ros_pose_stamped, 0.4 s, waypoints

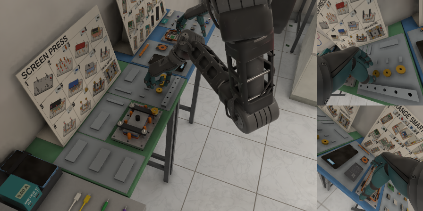R 158 -339 91, 0 0 -100, 100 0 0, 96, tips 15 -12 123, 21 106 124, 4 106 125, -13 107 122. L 238 -21 46, -1 0 -100, -94 -33 1, 36, tips 15 -22 124, 24 -72 126, 6 -73 125, -10 -40 66. Base. Camera 83 781 801, 13 -67 -73, -98 -21 2
right_pose: {position: {x: 0.1579, y: -0.3391, z: 0.0909}, orientation: {x: -0.707, y: -0.707, z: 0.000, w: 0.002}}
right_gripper: {position: 0.0960}
right_thumb: {thumb_x: 0.0150, thumb_y: -0.0121, thumb_z: 0.1231}
right_index: {index_x: 0.0211, index_y: 0.1057, index_z: 0.1242}
right_middle: {middle_x: 0.0040, middle_y: 0.1064, middle_z: 0.1253}
right_ring: {ring_x: -0.0125, ring_y: 0.1067, ring_z: 0.1216}
left_pose: {position: {x: 0.2385, y: -0.0210, z: 0.0457}, orientation: {x: 0.817, y: -0.577, z: -0.002, w: 0.003}}
left_gripper: {position: 0.0360}
left_thumb: {thumb_x: 0.0153, thumb_y: -0.0216, thumb_z: 0.1243}
left_index: {index_x: 0.0238, index_y: -0.0722, index_z: 0.1259}
left_middle: {middle_x: 0.0065, middle_y: -0.0728, middle_z: 0.1250}
left_ring: {ring_x: -0.0099, ring_y: -0.0401, ring_z: 0.0658}
base: {forward: 0.0000, left: 0.0000, turn_left: 0.000}

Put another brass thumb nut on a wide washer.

right_pose: {position: {x: 0.1579, y: -0.3393, z: 0.0910}, orientation: {x: -0.707, y: -0.707, z: 0.000, w: 0.002}}
right_thumb: {thumb_x: 0.0149, thumb_y: -0.0120, thumb_z: 0.1231}
right_index: {index_x: 0.0211, index_y: 0.1056, index_z: 0.1243}
right_ring: {ring_x: -0.0126, ring_y: 0.1067, ring_z: 0.1216}
left_pose: {position: {x: 0.2363, y: -0.0223, z: 0.0179}, orientation: {x: 0.817, y: -0.577, z: -0.002, w: 0.003}}
left_gripper: {position: 0.0358}
left_thumb: {thumb_x: 0.0154, thumb_y: -0.0216, thumb_z: 0.1243}
left_index: {index_x: 0.0239, index_y: -0.0730, index_z: 0.1256}
left_middle: {middle_x: 0.0065, middle_y: -0.0734, middle_z: 0.1255}
left_ring: {ring_x: -0.0099, ring_y: -0.0396, ring_z: 0.0651}
base: {forward: 0.0000, left: -0.0003, turn_left: 0.000}
